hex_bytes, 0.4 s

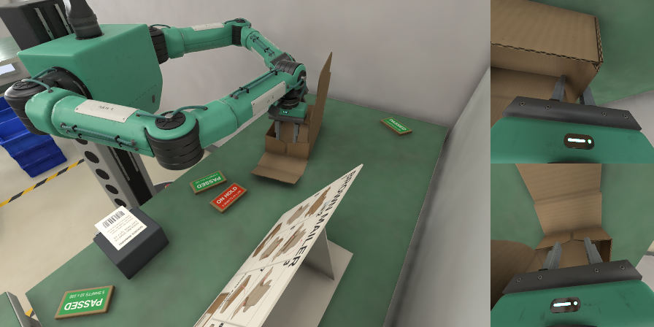R 105 476 667, 1 100 0, -92 1 39, 46. L 209 509 867, 47 86 -20, 40 -1 92, 26. Base. Camera 1339, -5 66 75, 100 7 0

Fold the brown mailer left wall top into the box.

80080080080080080091F7FA83587E7F7818801DC3800800800
